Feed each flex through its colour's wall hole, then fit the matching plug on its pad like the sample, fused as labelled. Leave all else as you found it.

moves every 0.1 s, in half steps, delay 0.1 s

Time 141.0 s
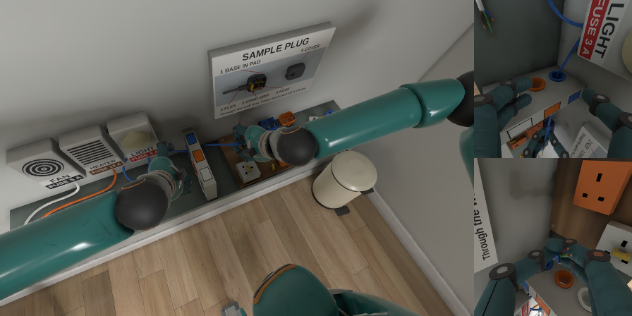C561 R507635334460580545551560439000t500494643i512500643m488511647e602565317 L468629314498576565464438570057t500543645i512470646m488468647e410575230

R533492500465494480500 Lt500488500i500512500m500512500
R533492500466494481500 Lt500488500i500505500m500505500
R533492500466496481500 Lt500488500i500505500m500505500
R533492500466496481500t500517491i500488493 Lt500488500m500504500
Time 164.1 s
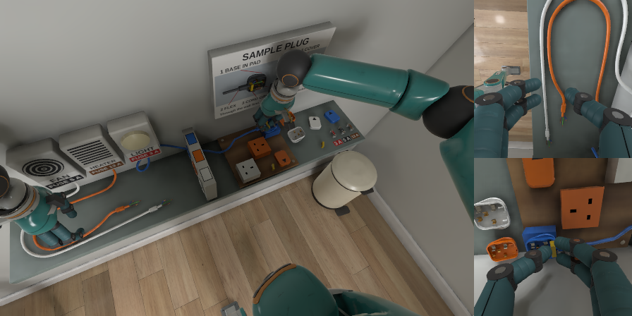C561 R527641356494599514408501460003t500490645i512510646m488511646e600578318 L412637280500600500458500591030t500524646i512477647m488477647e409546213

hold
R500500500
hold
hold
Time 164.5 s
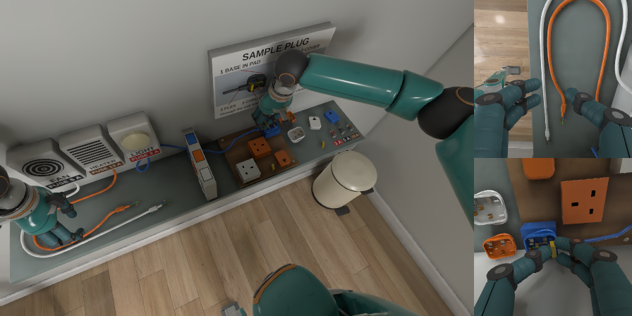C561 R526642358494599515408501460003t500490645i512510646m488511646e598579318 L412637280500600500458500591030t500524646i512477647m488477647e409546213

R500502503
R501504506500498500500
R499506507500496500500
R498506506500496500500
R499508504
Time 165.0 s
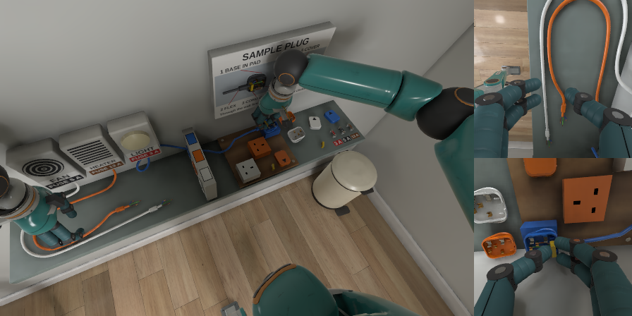C561 R526642359494599515409501459003t500490645i512510646m488511646e597579318 L412637280500600500458500591030t500524646i512477647m488477647e409546213

R498510503
R499508502
R500506500
hold
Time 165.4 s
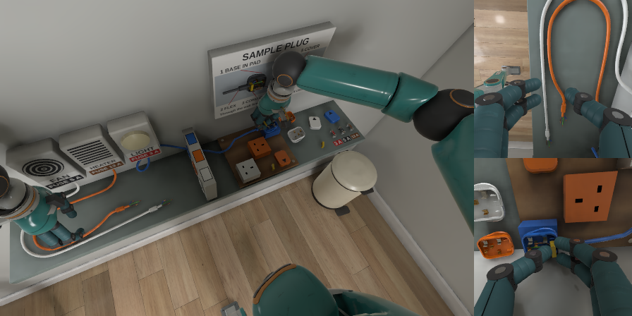C561 R526644360494599515409501458003t500490645i512510646m488511646e597580318 L412637280500600500458500591030t500524646i512477647m488477647e409546213

hold
hold
R499500502
R500500503
hold
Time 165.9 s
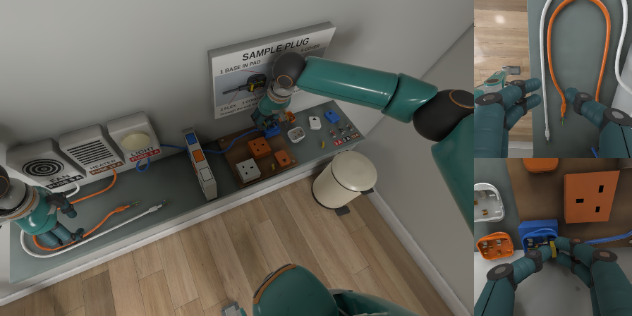C561 R526645360494599515409501458003t500490645i512510646m488511646e597581318 L412637280500600500458500591030t500524646i512477647m488477647e409546213

hold
hold
Rt500501500
Rt500499500i500499500m500499500
Rt500498500i500502500m500502500
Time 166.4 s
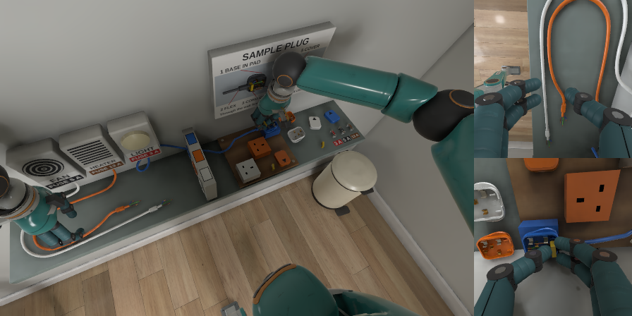C561 R526644360494599515409501458003t500490645i512510646m488511646e597581318 L412637280500600500458500591030t500524646i512477647m488477647e409546213

Rt500497500i500503500m500503500
Rm500503500
Rm500501500
hold
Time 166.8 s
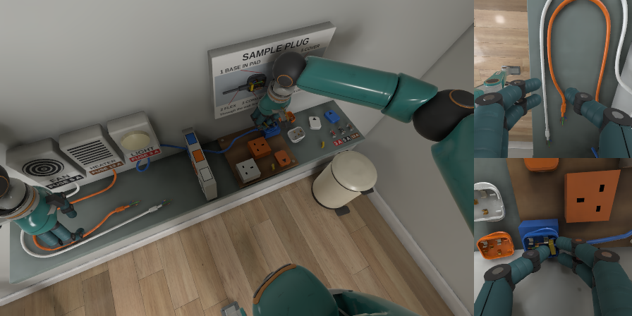C561 R526644360494599515409501458009t500487645i512512646m488513646e597581318 L412637280500600500458500591030t500524646i512477647m488477647e409546213

Ri500501500
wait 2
R498496499t500494500i500507500m500505500
R500488497501500498500t500493500m500506500
R497488495505502494500m500506501
R491494493511502489500t500496501
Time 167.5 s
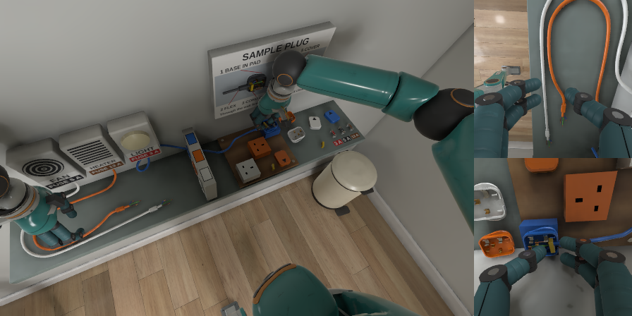C561 R526643360495599516409502458019t500482645i512518646m488517646e597580318 L412637280500600500458500591030t500524646i512477647m488477647e409546213

R483500492515504484500i500502501
R481500495518504481500
R481502495518504481500
R479502494516506480500
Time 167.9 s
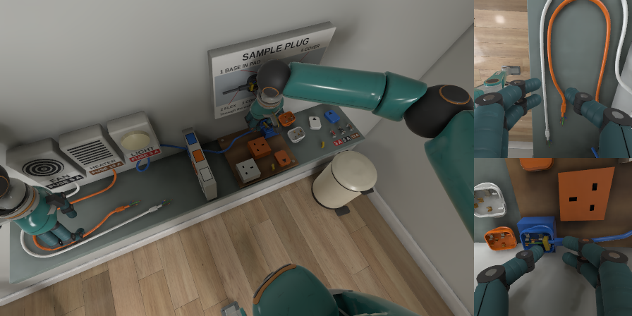C561 R523643358507596527409517462024t500479646i512520647m488519647e591578318 L412637280500600500458500591030t500524646i512477647m488477647e409546213

R487502494512504484500
R494500498508502493500
hold
hold
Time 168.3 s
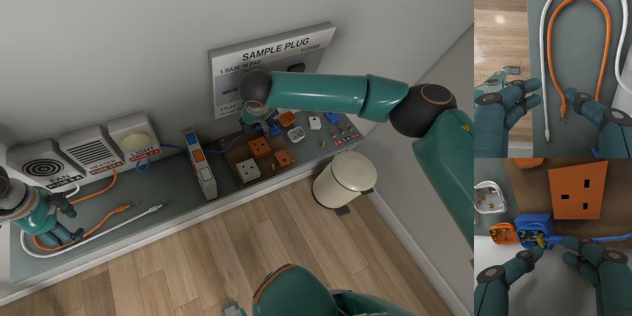C561 R521643358516593534410528466024t500479646i512520647m488519647e583578318 L412637280500600500458500591030t500524646i512477647m488477647e409546213

hold
hold
R507486488
R515472474
R525462461e533468503
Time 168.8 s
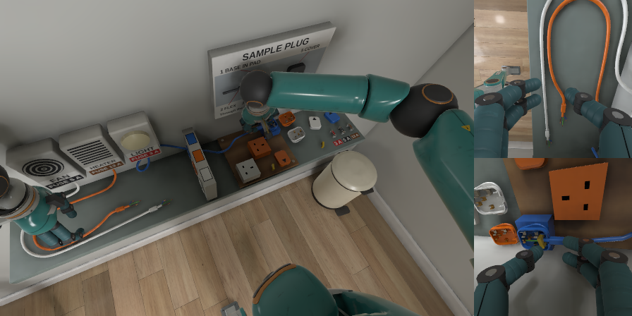C561 R522642357516593534410528466024t500479646i512520647m488519647e584577318 L412637280500600500458500591030t500524646i512477647m488477647e409546213

R531460451498500499500
R535458446
R532462449
R519476469
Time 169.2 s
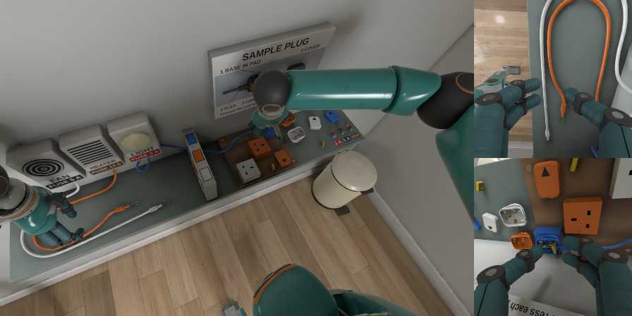C561 R528633347516593534410528466024t500479646i512520647m488519647e593571318 L412637280500600500458500591030t500524646i512477647m488477647e409546213

R506492489
hold
hold
Rm500501500
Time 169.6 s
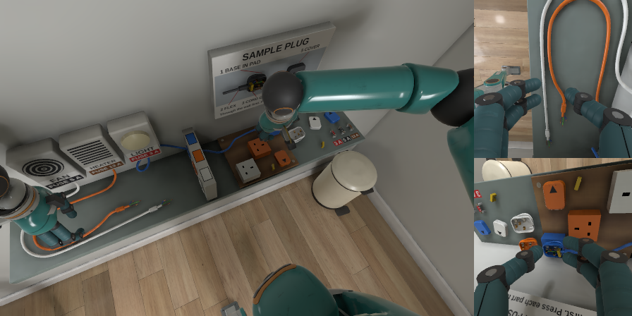C561 R531631343516593534410528466024t500479646i512520647m488519647e596569318 L412637280500600500458500591030t500524646i512477647m488477647e409546213

Rt500492502i500507502m500508502
Rt500475505i500525505m500525505
Rt500460503i500542502m500539503
Rt500456498i500545498m500546498
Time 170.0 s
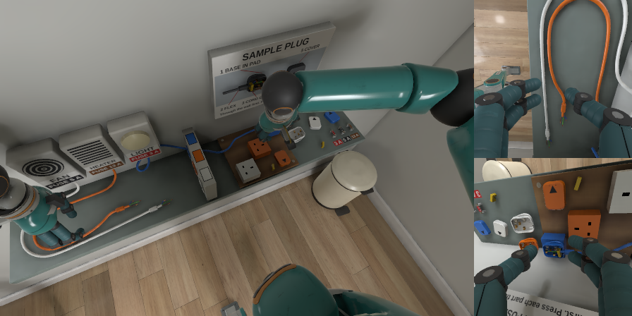C561 R531631343516593534410528466066t500458651i512541652m488540652e596569318 L412637280500600500458500591030t500524646i512477647m488477647e409546213

Rt500469495i500533495m500534495
Rt500482495
hold
hold
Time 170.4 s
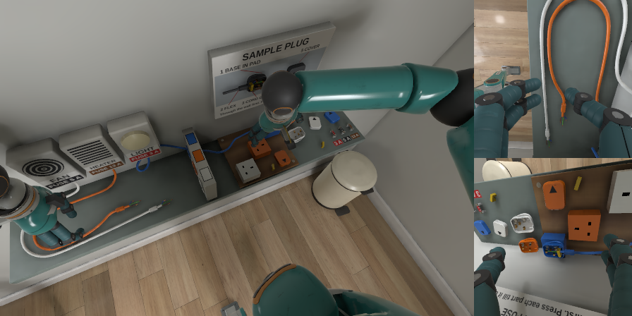C561 R531631343516593534410528466126t500427646i512573647m488573647e596569318 L412637280500600500458500591030t500524646i512477647m488477647e409546213

hold
Rt500504501i500496500m500496500
Rt500513500i500488500m500488500
hold
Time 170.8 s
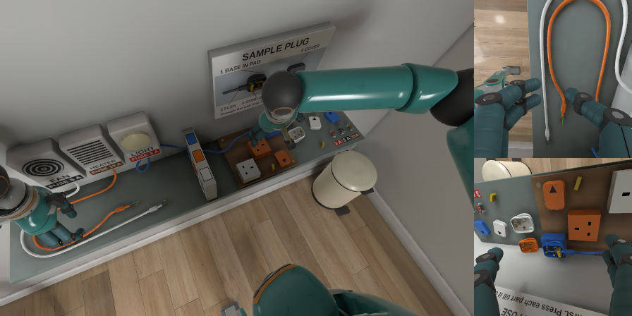C561 R531631343516593534410528466122t500430646i512569647m488569647e596569318 L412637280500600500458500591030t500524646i512477647m488477647e409546213

Rt500510499i500490499m500490499
Rt500506499i500490499m500490499
Rt500505500i500489500m500489500
Rt500505500i500488500m500488500
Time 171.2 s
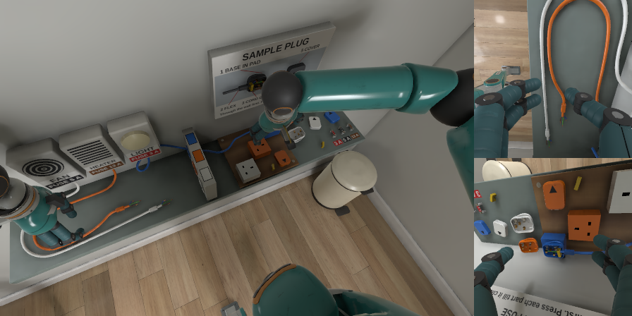C561 R531631343516593534410528466099t500441645i512557647m488557646e596569318 L412637280500600500458500591030t500524646i512477647m488477647e409546213

Rt500506500i500488499m500487498
Rt500507500i500489495m500488495
Rt500508500i500488490m500487489
Rt500509500i500487485m500487486
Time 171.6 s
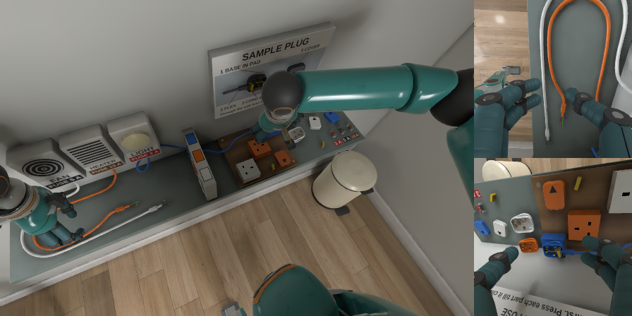C561 R531631343516593534410528466077t500448646i512542644m488541643e596569318 L412637280500600500458500591030t500524646i512477647m488477647e409546213

Rt500509496i500489488m500489489
Rt500509492i500490493m500490494
Rt500509489i500490498m500491498
Rt500512487i500488499m500487499
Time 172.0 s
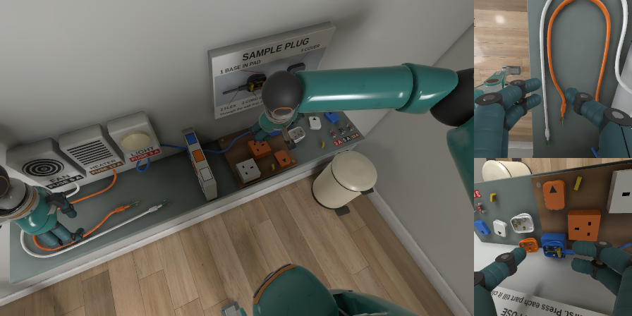C561 R531631343516593534410528466052t500459641i512528631m488528631e596569318 L412637280500600500458500591030t500524646i512477647m488477647e409546213

Rt500511491i500489500
Rt500509495i500495500m500495500
Rt500506498i500496500m500497500
Rt500505500
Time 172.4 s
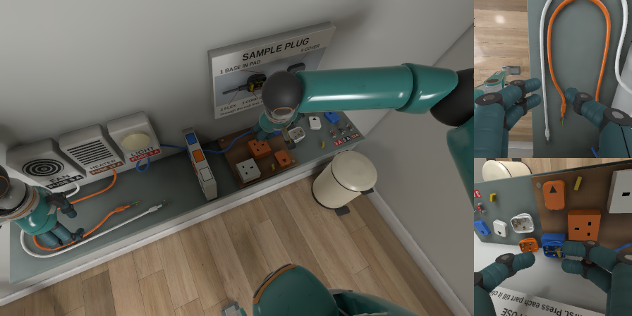C561 R531631343516593534410528466029t500472630i512518631m488517631e596569318 L412637280500600500458500591030t500524646i512477647m488477647e409546213

Rt500508500
Rm500499500
Rt500506500
Rt500505500
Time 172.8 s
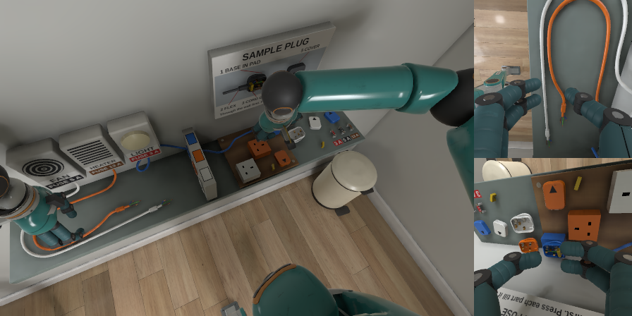C561 R531631343516593534410528466020t500479630i512516630m488516631e596569318 L412637280500600500458500591030t500524646i512477647m488477647e409546213

Rt500501499i500498499m500498499
Rt500502500i500499500m500499500
Rt500501499i500499500m500499500
Rt500502500i500501500m500501500
Rt500501500
Ri500501500m500501500
hold
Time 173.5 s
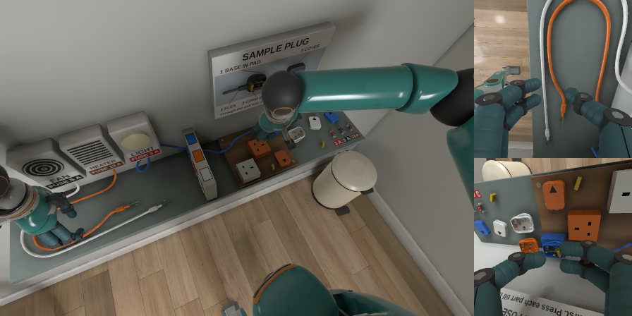C561 R531631343516593534410528466015t500483629i512516630m488516630e596569318 L412637280500600500458500591030t500524646i512477647m488477647e409546213

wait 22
R499502504
R498520522494496508500
R495540542486494517500
R494548553484494520500
R491548554484492520500
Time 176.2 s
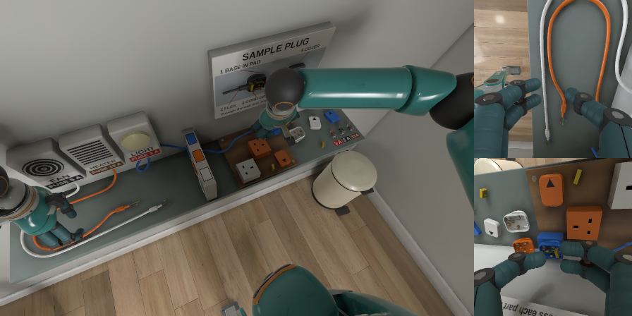C561 R530635347510595529410521463015t500483629i512516630m488516630e598572318 L412637280500600500458500591030t500524646i512477647m488477647e409546213

R490538545486494517500
R490530535489496514500
R492520527494496511500
R495516519497496508500
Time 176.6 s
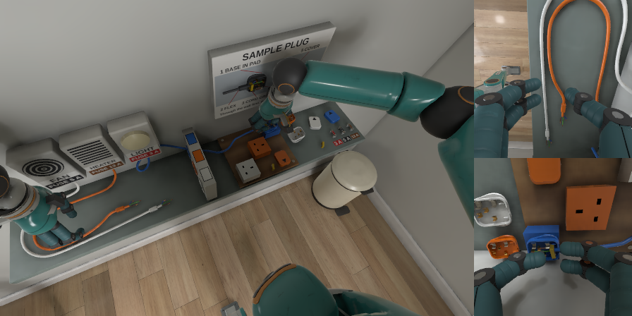C561 R527644358496598518410504457015t500483629i512516630m488516630e599580318 L412637280500600500458500591030t500524646i512477647m488477647e409546213

R497508510
hold
hold
hold
R499504502
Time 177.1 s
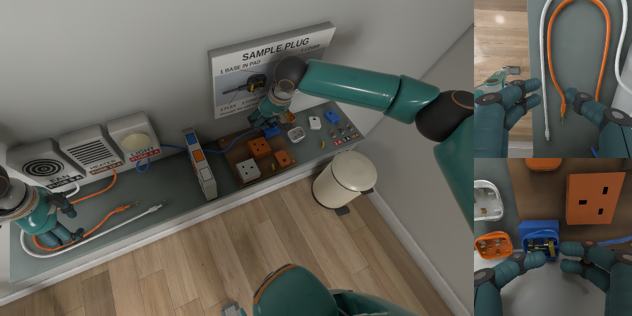C561 R526645360493598517410501456015t500483629i512516630m488516630e598581318 L412637280500600500458500591030t500524646i512477647m488477647e409546213

R498510503
R499512502
R499508502
R500506503
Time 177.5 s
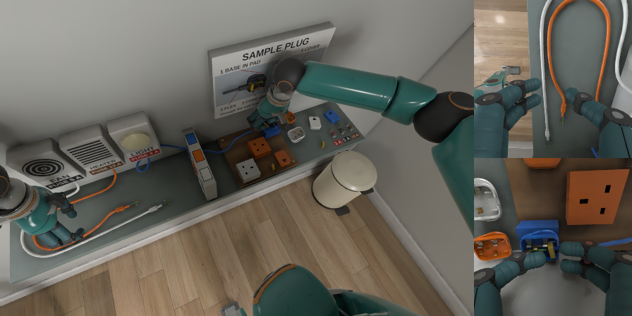C561 R526647360493598517410501456015t500483629i512516630m488516630e598582318 L412637280500600500458500591030t500524646i512477647m488477647e409546213

R502506501
R500506500500502500500
R500502500
hold
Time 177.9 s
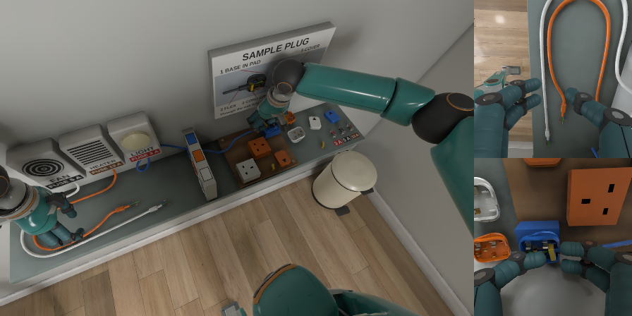C561 R526648360493598517410501456015t500483629i512516630m488516630e597582318 L412637280500600500458500591030t500524646i512477647m488477647e409546213

Rt500504500i500496500m500496500
Rt500505500
Ri500496500m500495500
Rt500504500i500495500m500495500
